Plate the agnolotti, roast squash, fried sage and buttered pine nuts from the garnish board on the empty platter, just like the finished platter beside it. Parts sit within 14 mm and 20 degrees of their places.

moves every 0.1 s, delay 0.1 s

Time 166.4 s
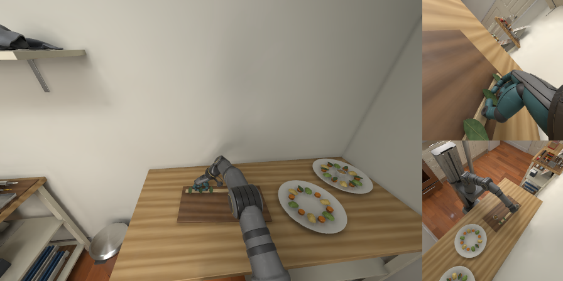C531 R489666396497600500400497500007t514524590i515552592m505537559e529594326

R503482500e497492497
R508474499
R527472495500504500500
R549475491500509500500
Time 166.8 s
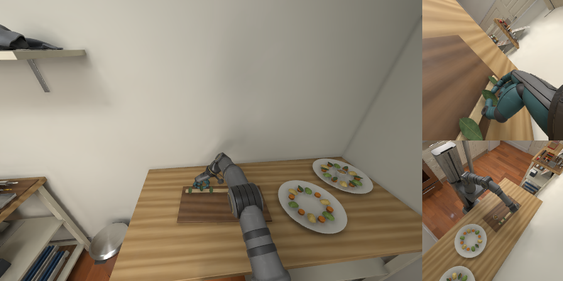C531 R491660395497600500400497500007t514524591i515551591m505537559e529591325

R568483488500517500500
R577490486499524500500
R581497485499529500500
R582499484499532500500
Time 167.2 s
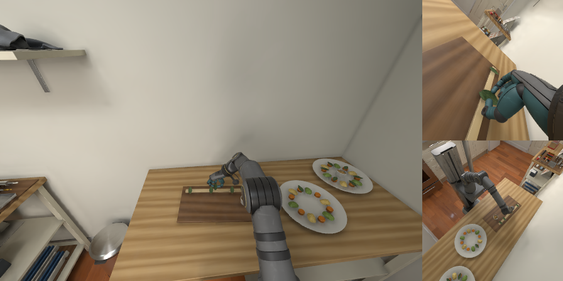C531 R512654392497600501402497520007t514524591i515551591m505537559e536578319

R582500484500534499500e520474477
R582500485500534499500
R582500485500534499500
R582499485499534500500
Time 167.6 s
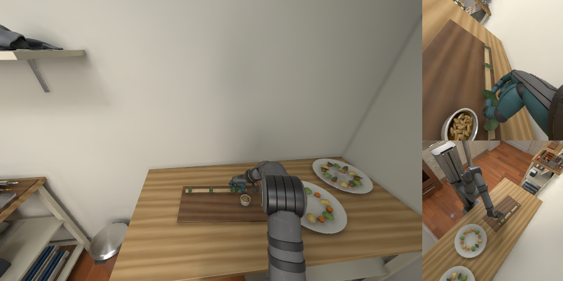C531 R540654387497600502417497556007t514524591i515551591m505537559e544568311

R582499485499534500500
R582499485499534500500
R582500485500534499500
R582500486500534499500
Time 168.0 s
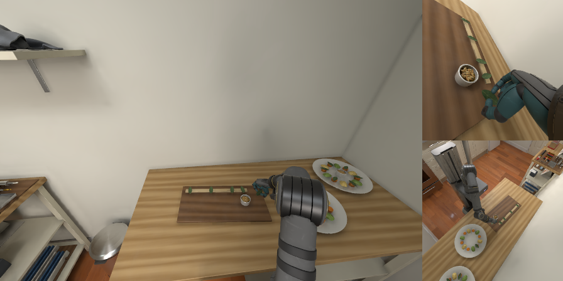C531 R568654382498600502446497584007t514524591i515551591m505537559e551565306

R581500486500534499500
R581500486500534500500e514505502
R581500485500535500500
R581500485500535500500
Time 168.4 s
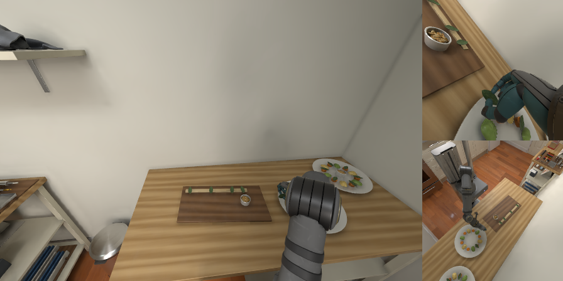C531 R595654378499600502483497598007t514524591i515551591m505537559e556565305

R582499486500534499500
R582500486500533499500
R581502486500530499500
R578504486500525499500
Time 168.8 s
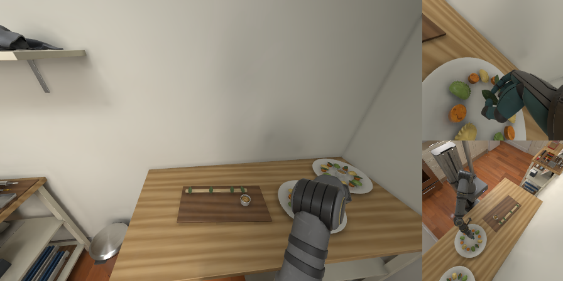C531 R623654373500600502522498597007t514524591i515551591m505537559e562569307

R568510488500517500500
R555515490500510500500
R534519494
R517518497500502499500
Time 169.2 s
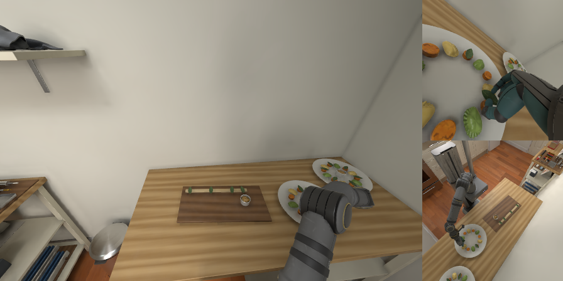C531 R645658369500600502541498591007t514524591i515551591m505537559e572579311

R505514500
R501510500
R500505501
Re499503503
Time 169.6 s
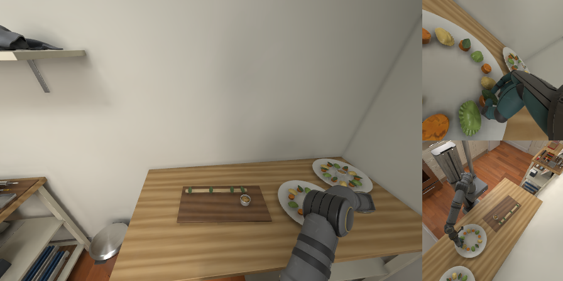C531 R648663368501600502542498591007t514524591i515551591m505537559e575583311

hold
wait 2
R500500500
Ri500499500
R500499500t501500500i500499500
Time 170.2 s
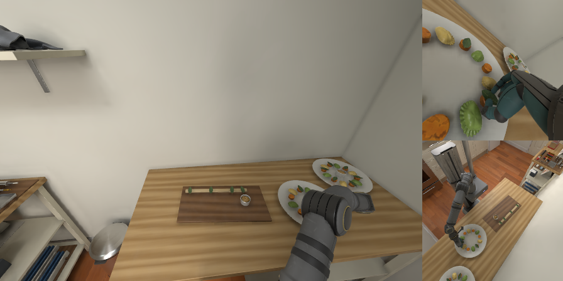C531 R648663368501600502542498591007t514524591i515551591m505537559e575584312

Rt500499500i500501500
Rt500498500i500502500
R498493500t499497500i499503499
R497482501t499496500i499504500
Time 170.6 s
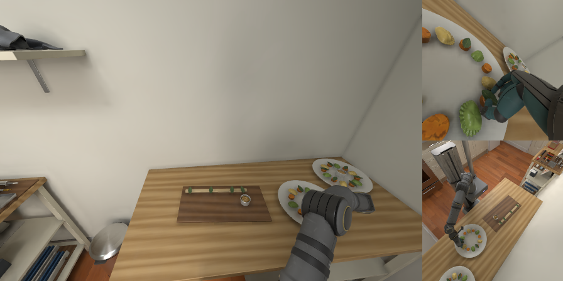C531 R648663368501600502542498591008t515523591i515552592m505537559e575584312

R484476505500502500500t499495500i499508500m500500502
R462477511500506500500t500497500m500500503
R440485518500512500500
R426492521500519500500m500500502
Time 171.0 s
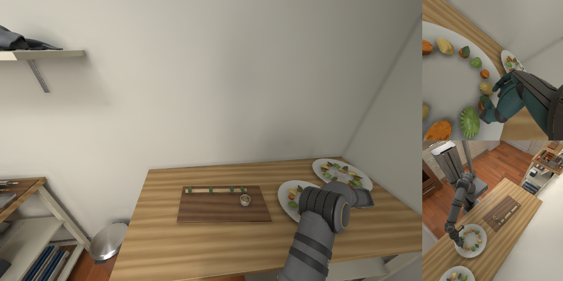C531 R643657370501600502544498590017t514518591i514559592m505536560e570579311

R421497522499524500500e427481508
R419500523499526500500e417496513
R419500523500526500500e407514516
R420499524500526500500
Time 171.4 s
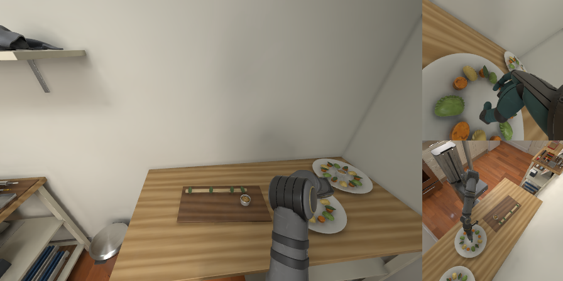C531 R618655377501600501565498576018t514518591i514561592m505536562e548571313

R420497524500527500500
R419497525500527499500
R418498525501527499500
R418499525501527499500
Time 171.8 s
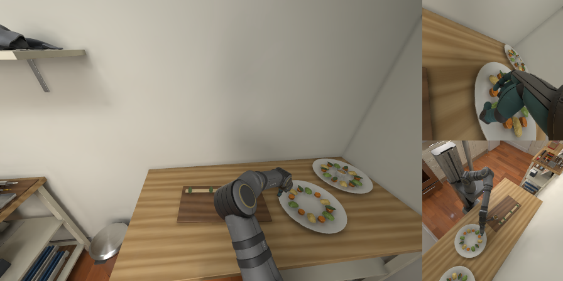C531 R591655384501600500585499553018t514518591i514561592m505536562e516583317

R420501523500526499500e461550493
R423503522500524500500e476543496
R432507519500518500500
R445510515500512500500
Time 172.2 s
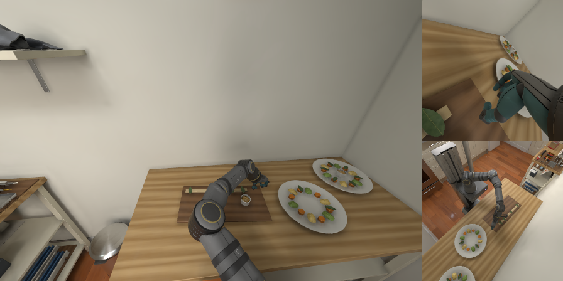C531 R564655392503600500596497526018t514518591i514561592m505536562e500600314

R462511510
R478510506
R489508504
hold
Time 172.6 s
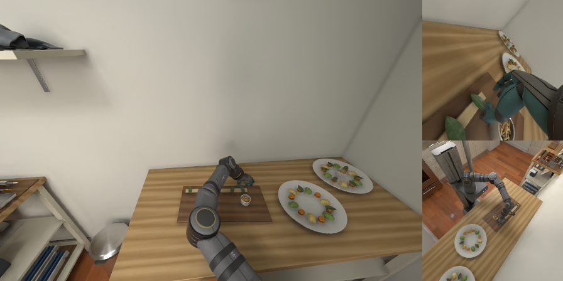C531 R549658396503600500599497516018t514518591i514561592m505536562e499607314

hold
hold
hold
R502504499500499501500
R503509499
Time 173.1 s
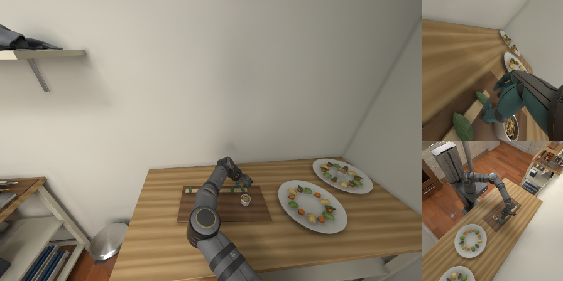C531 R548659397503600500599497516018t514518591i514561592m505536562e499607315

R503514499500498501500
R502515500
R501513500
R501509500
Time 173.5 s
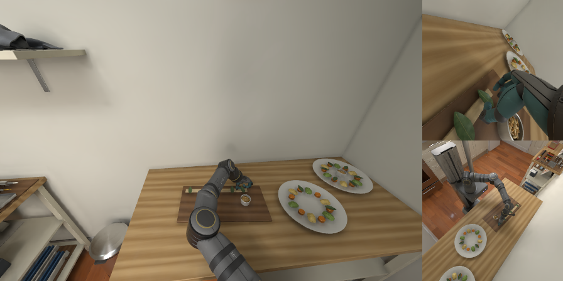C531 R548663396502600500598498518018t514518591i514561592m505536562e499608315

hold
hold
hold
hold
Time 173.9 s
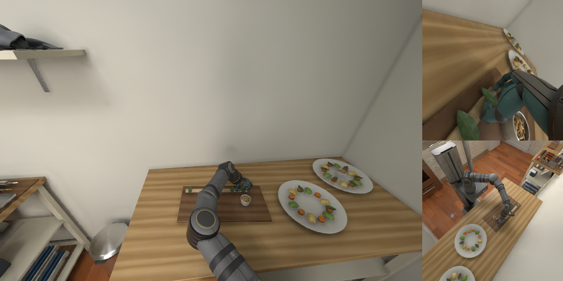C531 R548665396502600500598498518018t514518591i514561592m505536562e499609315

R500500500t501505500i501495500
R500501501
Ri500495500
Ri500495500
Ri501495500
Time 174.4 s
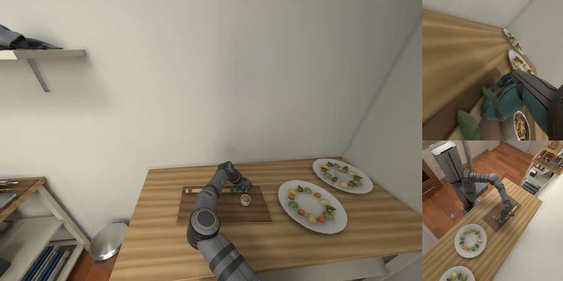C531 R548666397502600500598498518011t515522591i514556591m505536562e499609315

Rt500502500i501495500
Rt500503500i501495500
Rt500500499i500499499
Rm500500498
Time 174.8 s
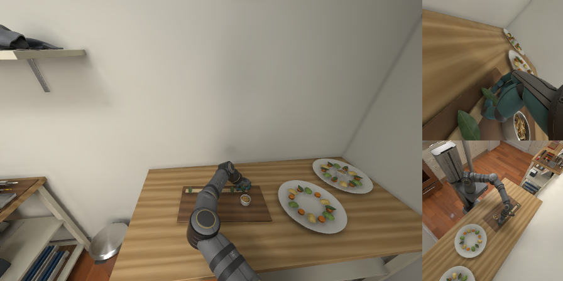C531 R548665397502600500598498518008t515523591i515552592m505536562e499609315

hold
R501500500t500502500i500498500m500500498
R501499500m500500498
R501496500
R501492500
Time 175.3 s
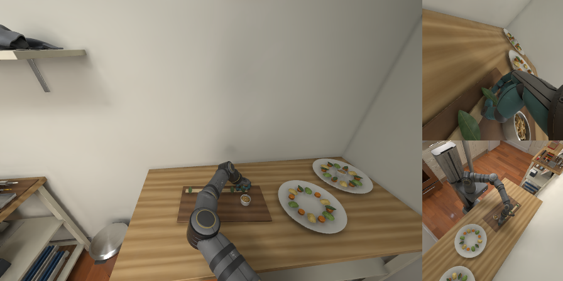C531 R548666397502600500598498518008t515523590i515552591m505536560e499609315

R502484500
R506476499500498500500t500502499i500497499
R519474497501493500500e499484497
R536476494500487500500e501479496
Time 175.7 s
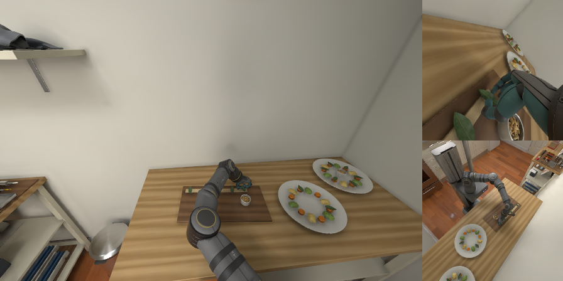C531 R549661397502600500598498518007t515524591i515551592m505536559e499607315

R553483490500478500500e507470498
R565489488500470500500e518458501
R572495486500465500500
R576499485500463499500
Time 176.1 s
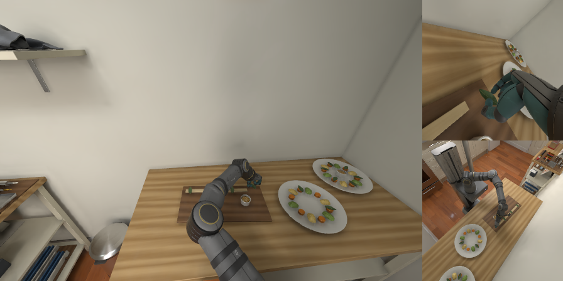C531 R563655394501600501592499539007t515524590i515552592m505536559e501598314

R577501485500463499500
R576501486501463499500
R571500487501466499500
R565501489502470499500e588478490
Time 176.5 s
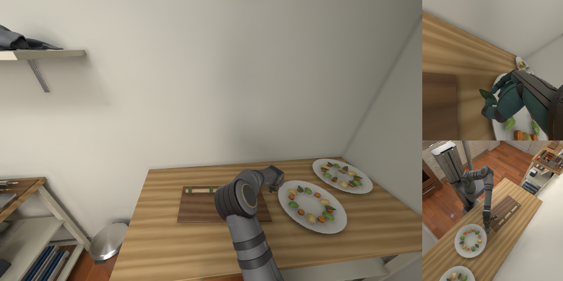C531 R589656389500600501568500574007t515524590i515552592m505536559e525577316

R553506491502478499500
R541513494501486499500
R525516496
R512517498
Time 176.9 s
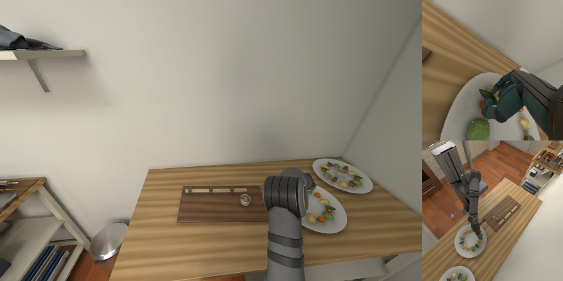C531 R607658386501600502544498590007t515524590i515552592m505536559e549572314

R504513499
R500509500
hold
R499502500
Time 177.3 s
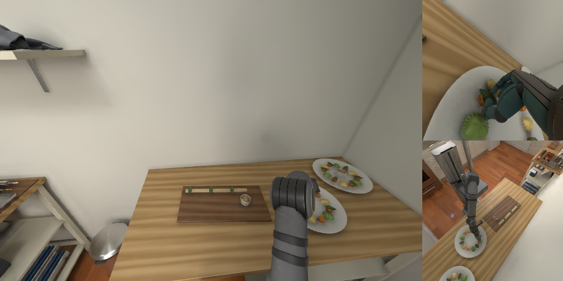C531 R611662386501600502542498591007t515524590i515552592m505536559e553574315

hold
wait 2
R500500500t500501500i500499500
R500499500t500499500i500499500
Ri500501500
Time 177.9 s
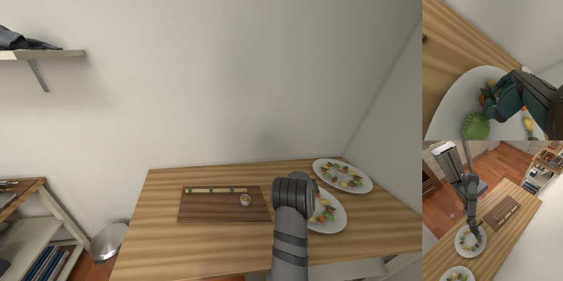C531 R610663386501600502542498591007t515524591i515552592m505536559e553574315

R500497500t500498500i500502500
R498488500t500497500i500503500
R492478501500499500500t499493501i499509500m500500502
R471476503500494500500t499496500m500500503
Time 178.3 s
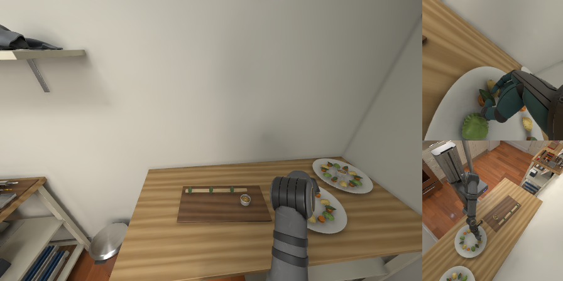C531 R610661386501600502542498591011t515522591i515554592m505536559e553574315

R447480504500487500500
R428488505500477500500m500500502
R419494506500468500500
R417498506500462500500e492487487
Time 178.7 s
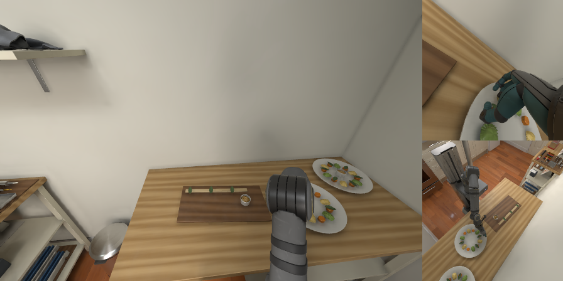C531 R593655387501600503526497596018t514518591i514561592m505536562e548567310

R415500507500458500500e491492492
R414500507500457501500
R415500506500457501500
R415500506500457501500
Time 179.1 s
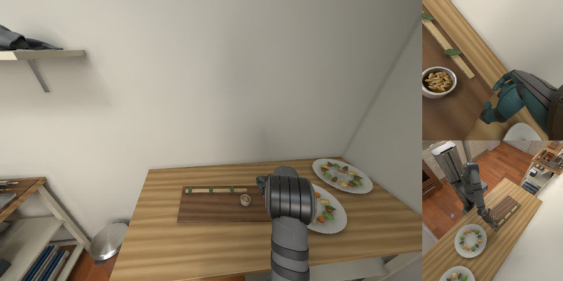C531 R564655389500600503479497598018t514518591i514561592m505536562e545563306

R415500506500457500500
R415500507500457500500
R415500507500457500500
R415499507499457501500
